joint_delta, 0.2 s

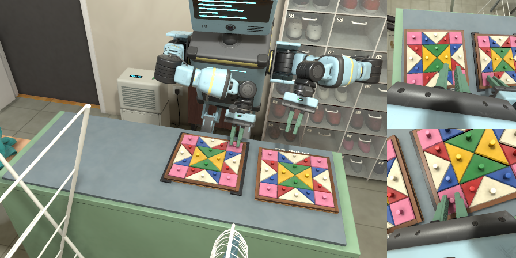R joints 134 -4 -99 96 -107 88 110, 485 94 49, 50 -6 -86, -14 -99 -1, 16. L joints 150 66 -98 121 -93 74 43, 524 284 175, 54 -14 -83, -24 -97 1, 15. Torso joints 358. Base. Camera 1488 163 858, -78 -18 -60, -24 97 1

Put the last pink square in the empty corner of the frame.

R517503520497519514487500 B500500500
